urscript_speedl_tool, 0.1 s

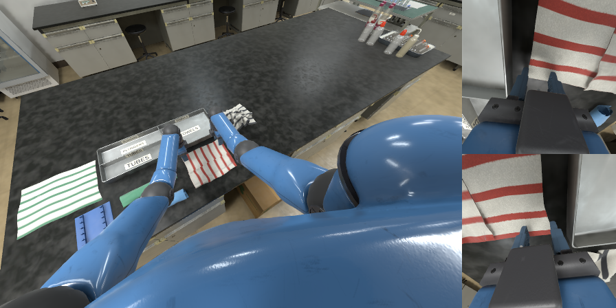R -79 788 575, 0 100 -1, -51 1 86, 45. L -278 787 459, 0 100 0, 51 0 -86, 42. Base. Head -21 59. Camera 1590, 0 86 51, 100 0 0

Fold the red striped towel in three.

speedl(in_tool([-0.006, -0.011, 0.020, 0.00, 0.00, 0.00]), a=5) # right
rq_move(133) # right
speedl(in_tool([0.002, 0.013, 0.019, 0.00, 0.00, 0.00]), a=5) # left
rq_move(141) # left
set_base([0.000, 0.000, 0.00])
set_head([0.00, 0.00])
